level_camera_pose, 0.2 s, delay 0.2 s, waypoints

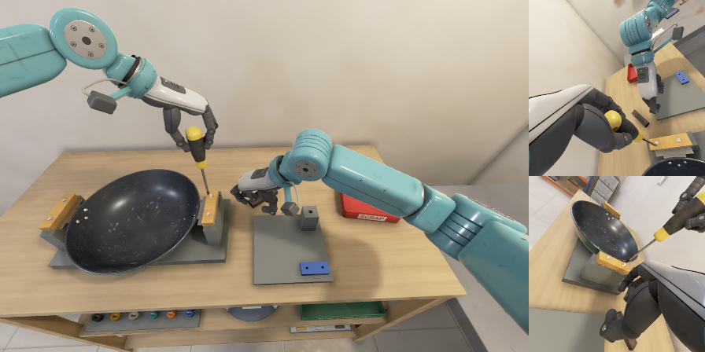R -23 433 313, 0 100 0, -90 0 44, 23, tips 16 21 106, 17 73 108, 6 44 74. L -141 274 363, -1 100 0, -90 -1 -44, 23, tips 16 -26 124, 24 -64 126, 6 -63 125. Base. Head -3 46. Camera 575, 0 72 70, 100 0 0
R494608328500600500410500544023t500500500i500500500m500500500 L465568341499600500410499456023t500500500i500500500m500500500 B500500500 E500500

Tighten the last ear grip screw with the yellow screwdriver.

R494608328500600500410500543023t500499501 L465568341499600500466499406008t502480495i498512496m500507497 B500499500 E497500
